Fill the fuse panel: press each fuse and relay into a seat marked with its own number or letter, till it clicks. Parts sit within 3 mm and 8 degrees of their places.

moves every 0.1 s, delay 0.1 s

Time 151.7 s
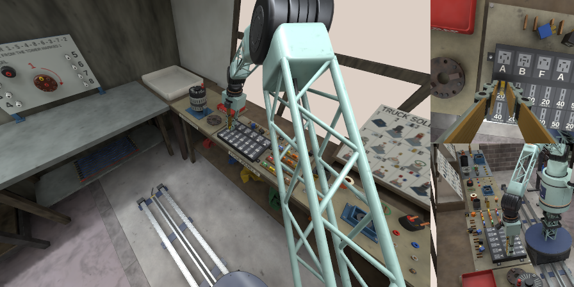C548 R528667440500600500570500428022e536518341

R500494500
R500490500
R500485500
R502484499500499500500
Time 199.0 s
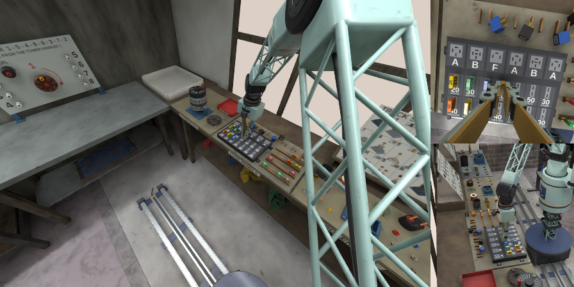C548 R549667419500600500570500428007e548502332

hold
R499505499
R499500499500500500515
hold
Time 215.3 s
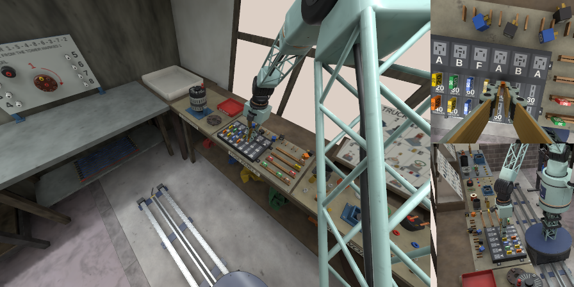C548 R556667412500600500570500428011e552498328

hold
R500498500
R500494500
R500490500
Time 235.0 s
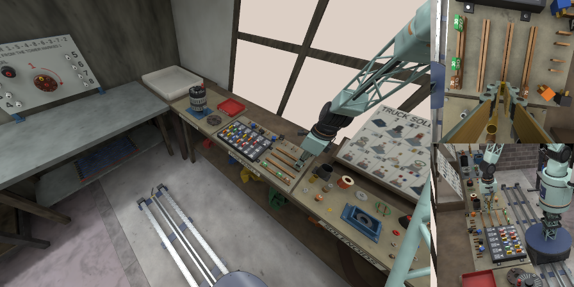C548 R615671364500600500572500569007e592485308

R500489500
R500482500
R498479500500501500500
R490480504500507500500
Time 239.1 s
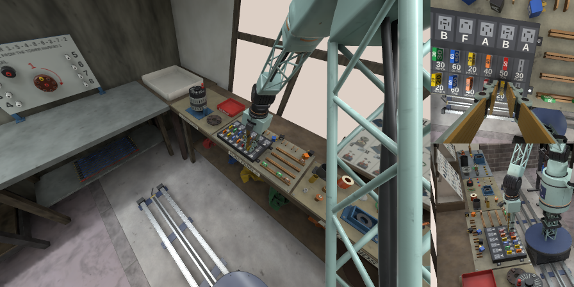C548 R552667394500600500570500428022e550489321

R500489500
R500484500
R501483499500499500500
R503488496500493500500
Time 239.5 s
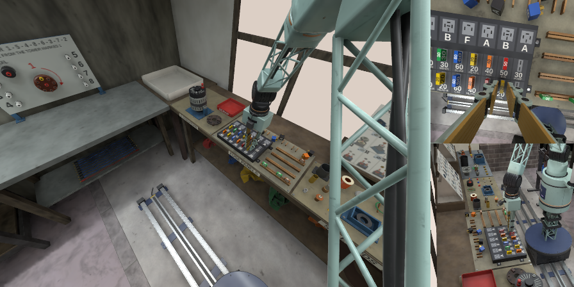C548 R552662394500600500570500428023e550486317

R506494492500486500500
R510498487500478500500
R512500483499472500500
R514500481499468500500
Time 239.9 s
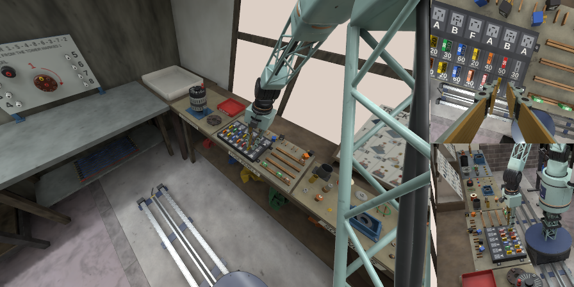C548 R554659390500600501582500443023e552483315

R514500480499466500500
R515500479500464500500
R515500479500464500500
R515500480499464499500
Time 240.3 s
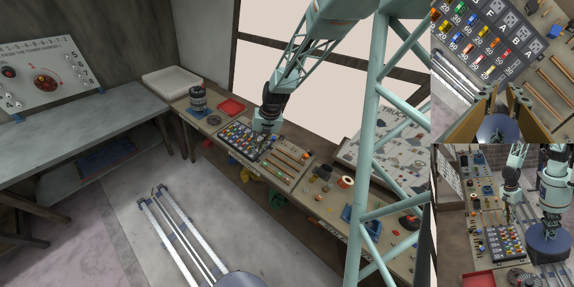C548 R561659382499600501600501491023e556480311

R515500480499465499500
R515500480499466499500
R514502481499467500500
R511506484499473500500
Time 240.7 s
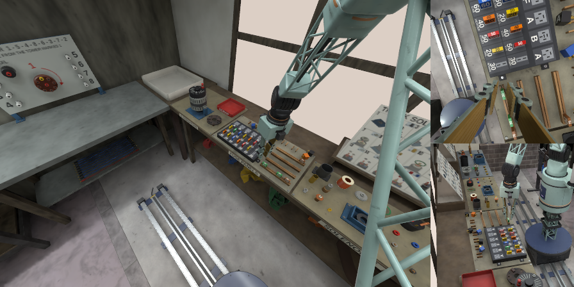C548 R568659372500600501588500548023e561476306

R509510488499479499500
R505511493499488499500
R502509497500495499500
hold
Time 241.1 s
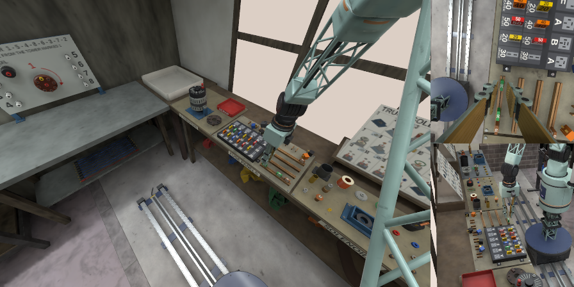C548 R571663368500600500572500569023e563477307

hold
hold
hold
R499505499499500500500
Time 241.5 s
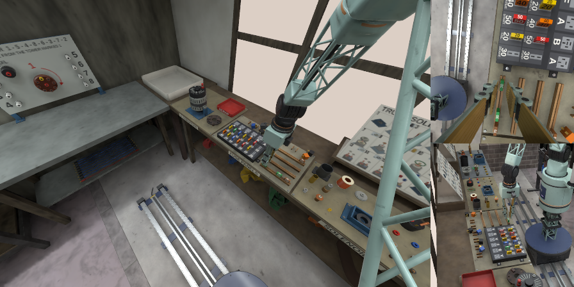C548 R571664368500600500572500569023e562477308

R499511499
R499514500
R500513500
R500511500
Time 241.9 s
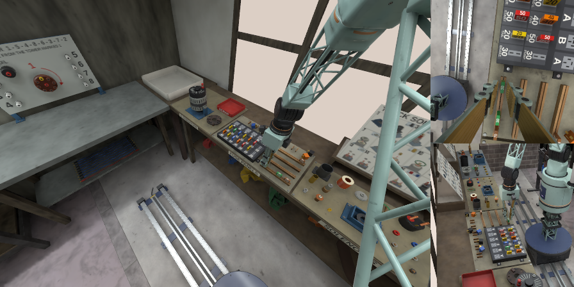C548 R571669368500600499572500570023e563481311

R500508500500500500478
R500503500
hold
R500500500
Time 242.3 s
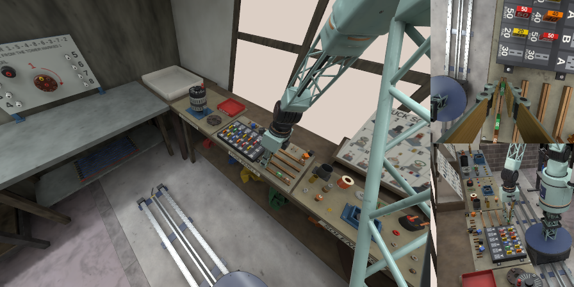C548 R571671368500600499572500570011e563482313

hold
hold
R500499500
R500495500
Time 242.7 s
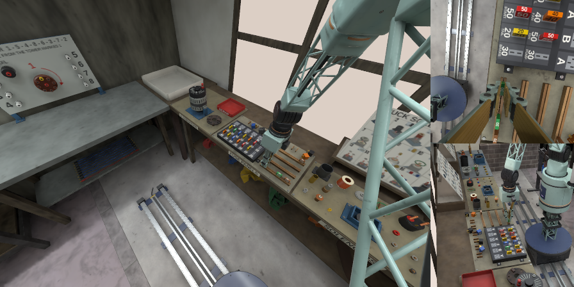C548 R571671368500600499572500570007e563482313

R500489500
R500482500
R500479501500501500500
R500481504500507500500
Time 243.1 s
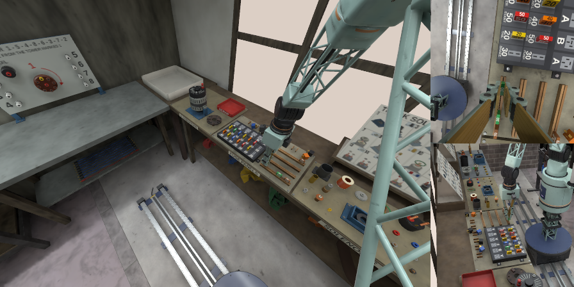C548 R571665368500600500572500569007e562479310

R500486509500514501500
R499493515500522501500
R499498519500528500500
R499500522500532500500
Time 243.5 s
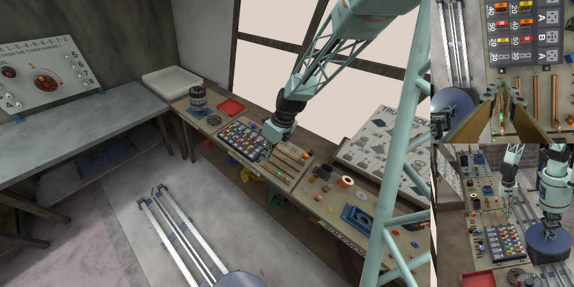C548 R570660372499600500587501549007e562477307

R499500523500535500500
R499500524501536500500
R499501524501535500500
R500501523501535500500
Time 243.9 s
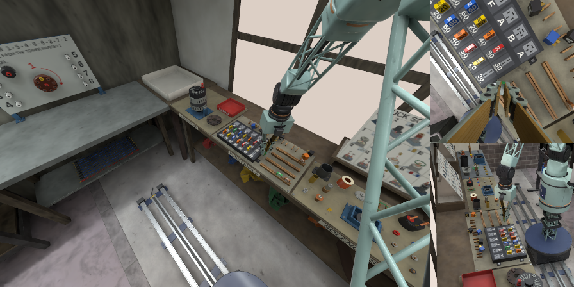C548 R570660382500600499600500499007e561481311

R500500523501536500500
R499499523501535500500
R499501522501532499500
R499502518501527499500
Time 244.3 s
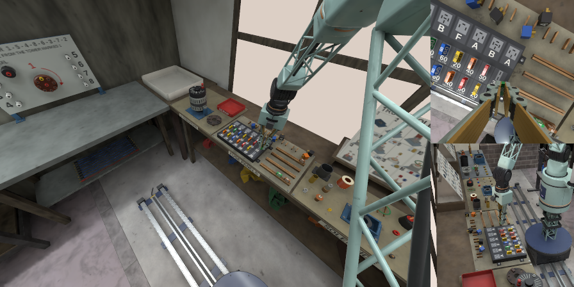C548 R570660393500600499583500444007e561486317

R499503513501521500500
R500505508502512500500
R500506503501505500500
R500504500
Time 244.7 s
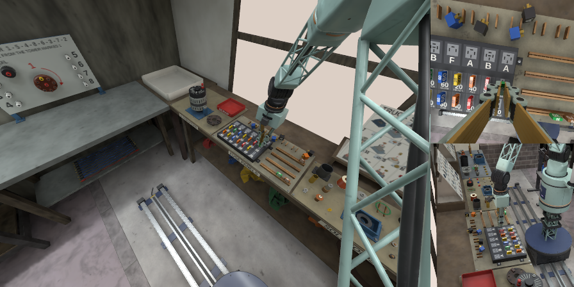C548 R570662397500600500570500428007e561489320

R500501500
hold
hold
R499501500
R499502500
